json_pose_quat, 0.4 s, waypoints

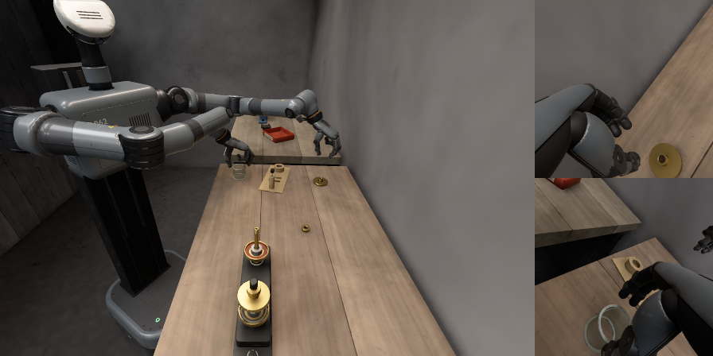R 296 340 69, 1 1 -100, 61 79 1, 64, tips 17 7 124, 27 87 125, 6 87 125, -13 40 66. L 611 507 140, 2 1 -100, -98 -20 -2, 31, tips 17 -23 123, 26 -70 125, 6 -71 124, -13 -40 66. Base. Camera 890 -379 564, -45 72 -52, 84 54 2
{"right": {"position": [0.296, 0.340, 0.069], "rotation": [0.001, 0.324, 0.946, 0.007], "gripper": 0.064, "thumb": [0.017, 0.007, 0.124], "index": [0.027, 0.087, 0.125], "middle": [0.006, 0.087, 0.125], "ring": [-0.013, 0.040, 0.066]}, "left": {"position": [0.611, 0.507, 0.140], "rotation": [0.009, -0.775, 0.632, -0.003], "gripper": 0.031, "thumb": [0.017, -0.023, 0.123], "index": [0.026, -0.070, 0.125], "middle": [0.006, -0.071, 0.124], "ring": [-0.013, -0.040, 0.066]}, "base": [0.000, 0.000, 0.000]}

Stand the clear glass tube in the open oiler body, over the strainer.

{"right": {"position": [0.295, 0.340, 0.044], "rotation": [0.001, 0.324, 0.946, 0.008], "index": [0.027, 0.088, 0.125], "ring": [-0.013, 0.040, 0.067]}, "left": {"position": [0.611, 0.507, 0.139], "gripper": 0.032, "thumb": [0.016, -0.022, 0.123], "index": [0.026, -0.071, 0.125], "middle": [0.006, -0.070, 0.124]}}
